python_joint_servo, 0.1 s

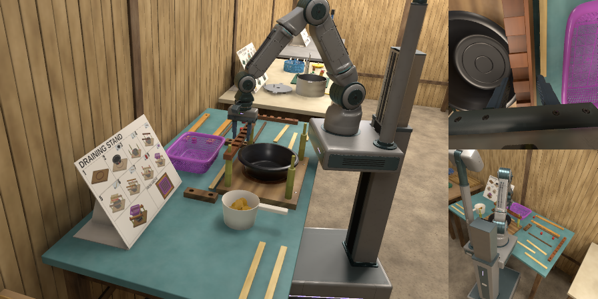R joints -17 27 -2 117 1 36 122, 488 123 160, 0 0 -100, 96 -29 0, 46. Torso joints 533. Base. Camera 552 1534 771, 0 -90 -43, -100 -2 4
arm.servo_j([-0.305, 0.477, -0.029, 2.034, 0.018, 0.631, 2.126])
arm.gripper.move(0.046)
torso.move(0.533)
base.move(0.000, 0.000, 0.000)

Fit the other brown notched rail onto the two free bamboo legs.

arm.servo_j([-0.302, 0.452, -0.029, 2.031, 0.016, 0.659, 2.116])
arm.gripper.move(0.053)
